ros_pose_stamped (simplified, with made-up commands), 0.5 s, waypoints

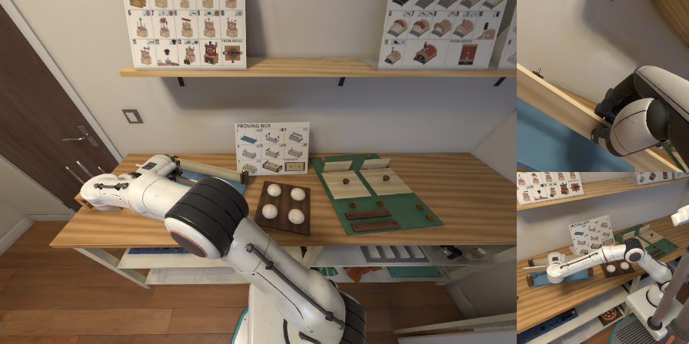R 563 536 1065, 43 -13 -89, 85 -29 45, 3, tips 21 55 176, 34 79 178, 9 80 177, -14 60 80, -31 59 72. Base. Head 0 44. Camera 23 160 1614, 72 0 -69, 0 -100 0
pose: {position: {x: 0.5627, y: 0.5361, z: 1.0653}, orientation: {x: 0.790, y: 0.568, z: 0.140, w: 0.182}}
gripper: {position: 0.0027}
thumb: {thumb_x: 0.0215, thumb_y: 0.0554, thumb_z: 0.1765}
index: {index_x: 0.0338, index_y: 0.0792, index_z: 0.1778}
middle: {middle_x: 0.0090, middle_y: 0.0795, middle_z: 0.1775}
ring: {ring_x: -0.0141, ring_y: 0.0603, ring_z: 0.0796}
little: {little_x: -0.0309, little_y: 0.0590, little_z: 0.0721}
base: {forward: 0.0000, left: 0.0000, turn_left: 0.000}
head: {pan: 0.001, tilt: 0.767}

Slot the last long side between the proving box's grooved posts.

pose: {position: {x: 0.5583, y: 0.5151, z: 1.0329}, orientation: {x: 0.783, y: 0.577, z: 0.136, w: 0.188}}
gripper: {position: 0.0000}
thumb: {thumb_x: 0.0234, thumb_y: 0.0725, thumb_z: 0.1707}
index: {index_x: 0.0311, index_y: 0.0694, index_z: 0.1738}
middle: {middle_x: 0.0087, middle_y: 0.0719, middle_z: 0.1745}
ring: {ring_x: -0.0144, ring_y: 0.0607, ring_z: 0.0794}
little: {little_x: -0.0302, little_y: 0.0590, little_z: 0.0721}
base: {forward: 0.0000, left: -0.0001, turn_left: 0.000}
